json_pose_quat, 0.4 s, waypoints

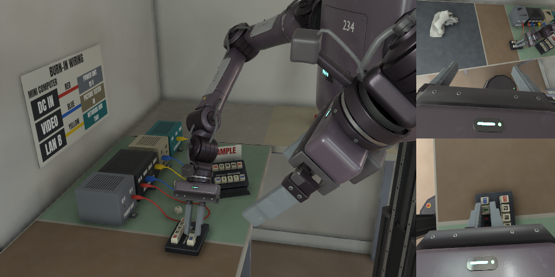R 408 -158 48, 23 49 -84, 91 -42 1, 16. L 362 328 450, 44 -52 -73, -63 -76 16, 110. Base. Camera 506 729 687, -15 -90 -40, -98 18 -3
{"right": {"position": [0.408, -0.158, 0.048], "rotation": [0.151, -0.806, -0.519, -0.241], "gripper": 0.016}, "left": {"position": [0.362, 0.328, 0.450], "rotation": [0.190, 0.885, -0.288, 0.313], "gripper": 0.110}, "base": [0.000, 0.000, 0.000]}

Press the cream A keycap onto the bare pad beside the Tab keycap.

{"right": {"position": [0.408, -0.158, 0.035], "gripper": 0.000}, "left": {"position": [0.361, 0.328, 0.450]}}
